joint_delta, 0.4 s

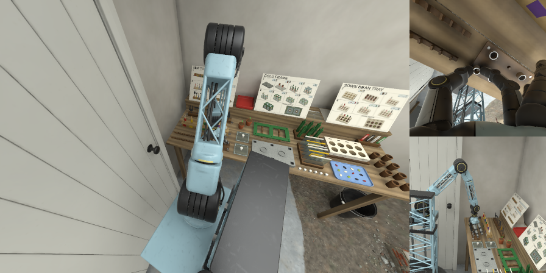R joints 76 37 6 126 -12 17 79, 227 -484 31, 0 0 -100, -75 -66 0, 13, tips 0 -22 176, 30 122 159, 0 15 177, -30 121 160. Torso joints 564. Base. Head -63 49. Camera -24 134 873, 30 -59 -75, -89 -45 0

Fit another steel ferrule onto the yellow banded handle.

R506470509501509529492487t500509497i500487510m500493498r500487509 B500500500 E500500
